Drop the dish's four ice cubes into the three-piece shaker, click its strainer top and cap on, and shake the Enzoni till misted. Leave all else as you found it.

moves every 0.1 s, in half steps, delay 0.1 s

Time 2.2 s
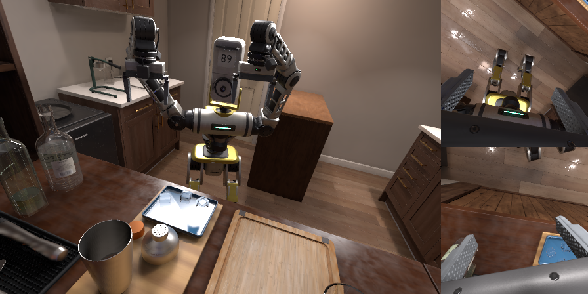C528 R442559423500600500600500508110e415539481 L529552426500600500400500492110e570532474

hold
R500496500 L500496500
R500486500e500486500 L500486500e500486500
R500472500e500470500 L500474500e502470501
R500462500e500460500 L500462500e500460500
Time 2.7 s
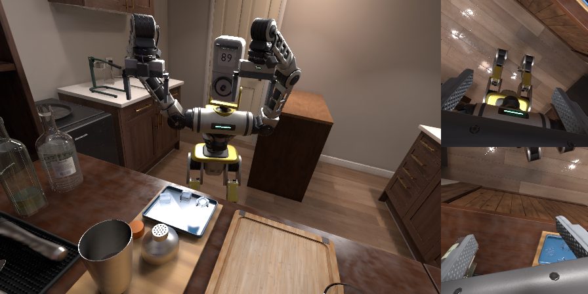C528 R442557423500600500600500508110e416538481 L529549426500600500400500492110e570531474

R500452500e503458499 L500452500e494460498
R500450500e505456498 L500448500e484456507
R500456500e503458499 L500454500e491456507
R500460500e500460500 L499460502e500460500
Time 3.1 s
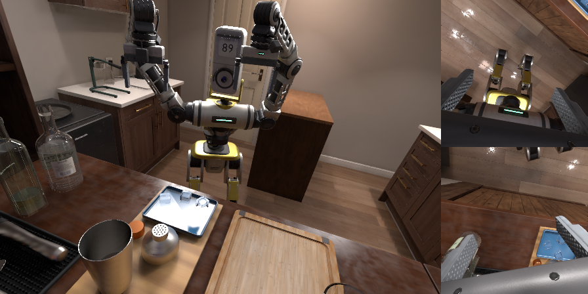C528 R442546423500600500600500508110e416528481 L529539426500600500400500491110e568521474

R500462500e498460499 L500462500e503460499
R500458500e500458500 L501458498e494458504
R500458500e500458500 L500460500e497458501
R500458500e500460500 L499460502e500460500
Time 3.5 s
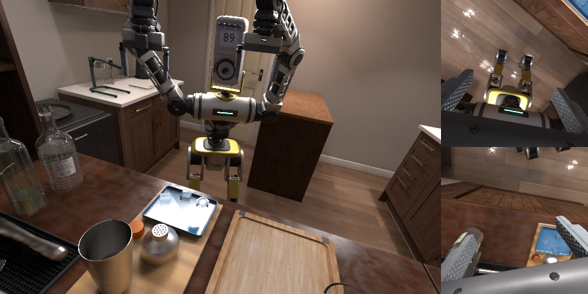C528 R442537423500600500600500508110e416519481 L529530426500600500400500492110e568512475

R500460500e500460500 L501460498e500460500
R500462500e498460499 L500460500e501460498
R500462500e498460499 L500460500e503460499
R500466500e497462501 L500466500e514464493
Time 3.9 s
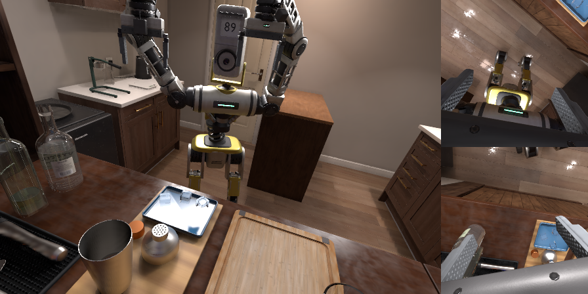C528 R442528423500600500600500508110e416510481 L529521426500600500400500492110e568503475

R500476500e492468503 L500478500e517466494
hold
hold
hold
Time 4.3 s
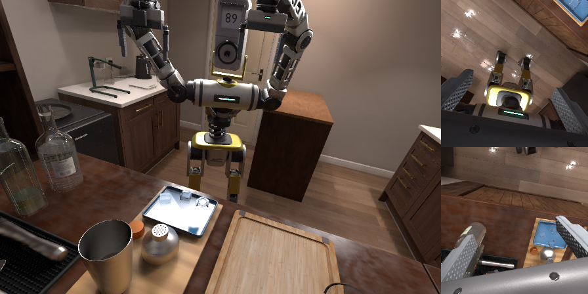C528 R442524423500600500600500508110e415504481 L529517426500600500400500492110e570496474

hold
L500498500
B500500501
B503500509
B509500523
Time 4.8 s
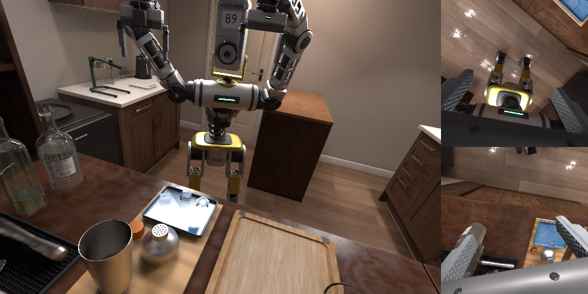C528 R442524423500600500600500508110e415504481 L529517426500600500400500491110e570497474

R503500497 B515500539
L504502495 B519501552
R503500497 B523502561
B525502567
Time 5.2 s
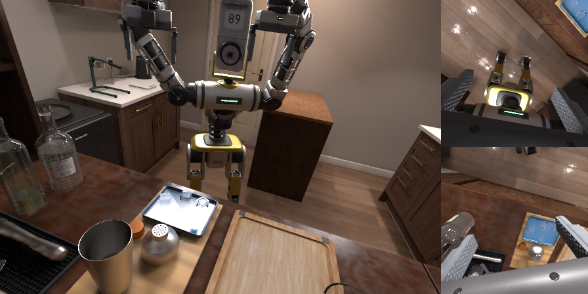C528 R452524410500600500598500519110e420504465 L538517423500600500402500481110e575497475

R503500499 B525501568
B524501565
L499498502 B521501557
B517501546
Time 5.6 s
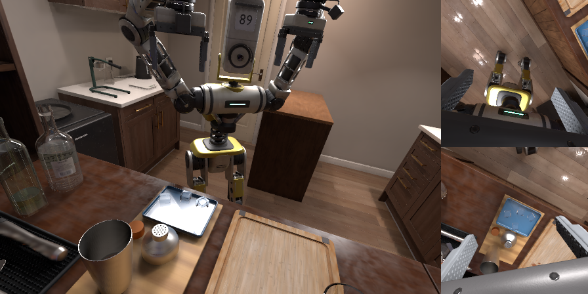C528 R476524390500600500592500539110e433504436 L558517420500600500408500461110e582497478

B512501533
R497498503 B506500517
R495498502 L496500500
hold
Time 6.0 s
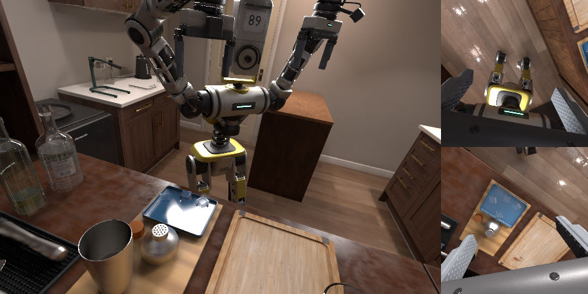C528 R490524381500600500588500548110e442504423 L568517420500600500413500451110e586497481

hold
hold
L503500499
hold
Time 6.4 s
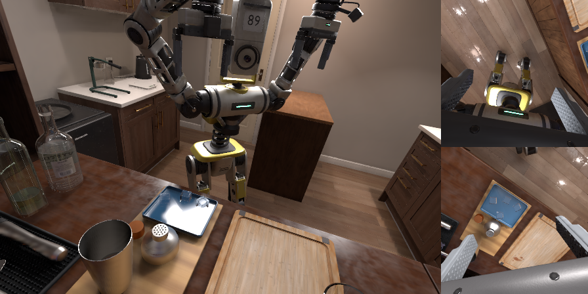C528 R489524382500600500588500548110e441504424 L567517420500600500412500452110e586497480

hold
hold
R500502500500504500494
R500512500500520500500e490508494
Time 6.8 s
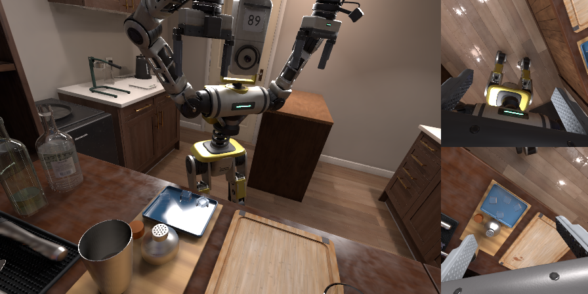C528 R489524382500600500588500548110e442504424 L567517420500600500412500452110e586497480

R498524499500538500488e485510494
R496538499500558500500
R498546499500574500488e483506510
R498550499500582500500e477514499
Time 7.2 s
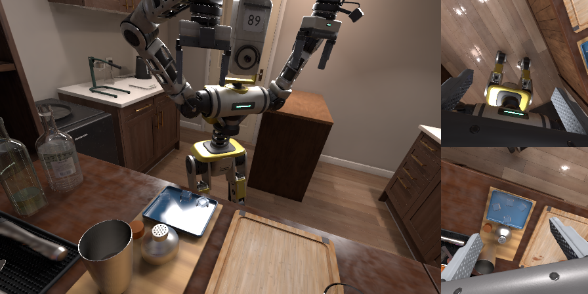C528 R489531381500600500599500515082e439505424 L567517420500600500413500452110e586497480

R497552497500584500489e478514500
R497554497500586500500e479514498
R498554499498586499489e482512502
R498554499498586499500e481512499
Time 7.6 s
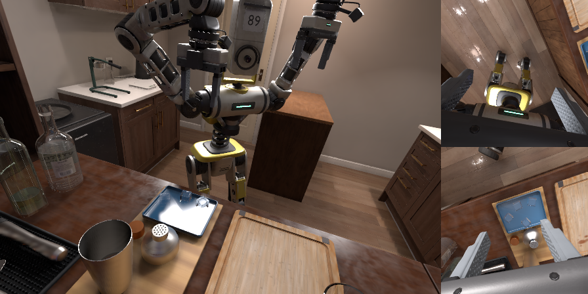C528 R488542381500600500588500452060e434508424 L567517420500600500413500452110e586497480

R498552499500588500489e484512498
R498552499501588498500e483514493
R498552499499586497495e483516495
R496554499497586497500e481516499
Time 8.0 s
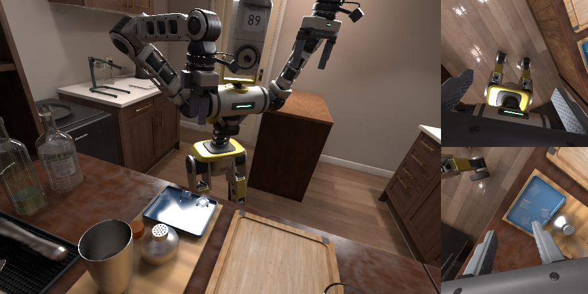C528 R488554381500600500539500408044e431511423 L567517420500600500412500452110e586497480

R499554497494586493500e478518500
R500552496491584490500e478512511
R498552495487584489500e483506521
R498552495485584488500e481510516
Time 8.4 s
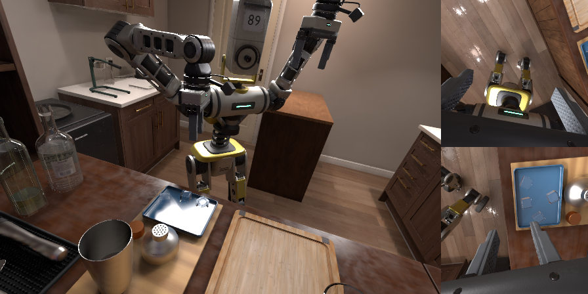C528 R487566380504600493475494403044e426514424 L567517420500600500412500452110e586497480

R500552496485584488500e487508512
R498552495486586486500e491506507
R496552494486586486500e496504500
R496552494488584487500e505496498
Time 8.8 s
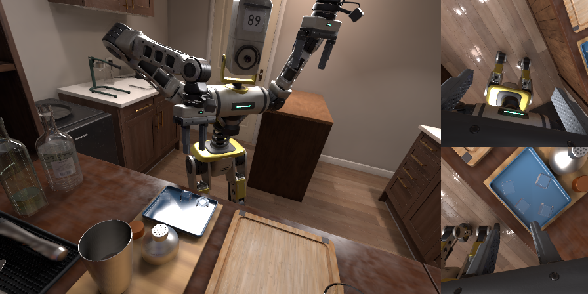C528 R487578379504598479421490439044e423515427 L567517420500600500412500452110e586497480

R495552496487584489500e513494490
R495548496487580489500e511502478
R495544496487572489500e510508470
R494536498491558490500e511508472
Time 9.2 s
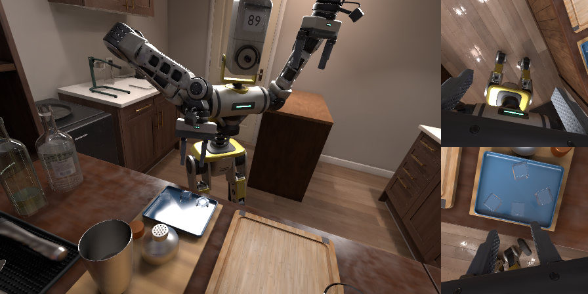C528 R486589378497595469400496497044e425515424 L567517420500600500413500452110e586497480

R496526499494542493500e514498482
R500512500497524497500e512494492
R500502500
hold
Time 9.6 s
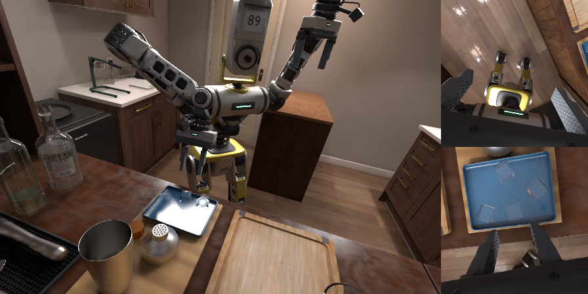C528 R485594377492594467403500523044e428515420 L567517420500600500413500452110e586497480

hold
R499518493
R498536484500498500496
R496550479
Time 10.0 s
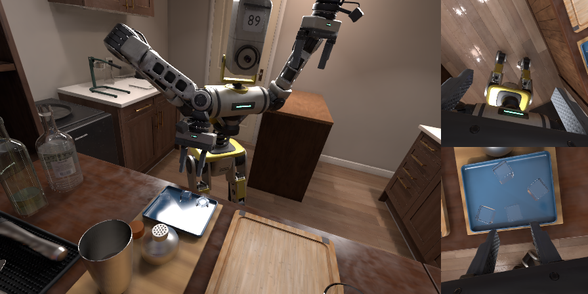C528 R485597376492594467403500523044e428515419 L567517420500600500413500452110e586497480

R496556477500498500500
R496554479
R497548481498498499500
R497540486
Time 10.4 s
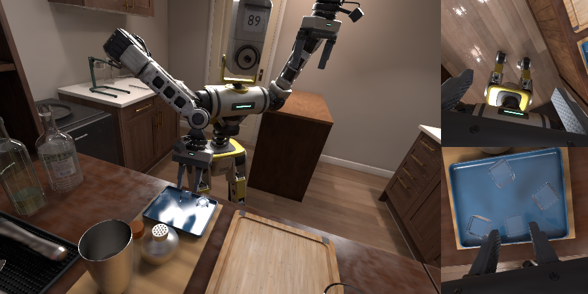C528 R484609371492594467402500522040e431518412 L567517420500600500412500452110e586497480

R497532490
R500518494
hold
R500500500
